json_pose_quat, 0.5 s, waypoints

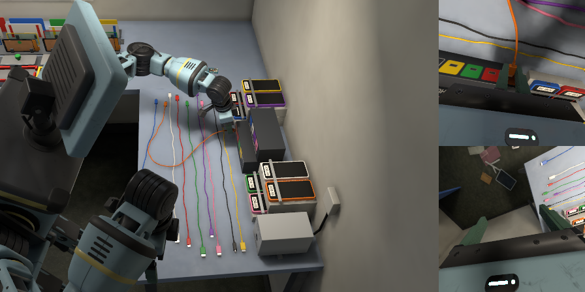R 419 -248 382, 0 0 -100, 0 100 0, 110. L 564 458 50, 26 5 -96, -19 98 0, 15. Base. Camera 523 -656 1184, 1 67 -74, 100 7 7
{"right": {"position": [0.419, -0.248, 0.382], "rotation": [0.002, -0.001, 1.000, 0.001], "gripper": 0.110}, "left": {"position": [0.564, 0.458, 0.050], "rotation": [0.133, -0.095, 0.986, 0.015], "gripper": 0.015}, "base": [0.000, 0.000, 0.000]}

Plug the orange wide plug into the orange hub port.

{"right": {"position": [0.420, -0.249, 0.382]}, "left": {"position": [0.582, 0.461, 0.050], "rotation": [0.149, -0.098, 0.984, 0.018], "gripper": 0.000}, "base": [0.000, 0.000, 0.001]}
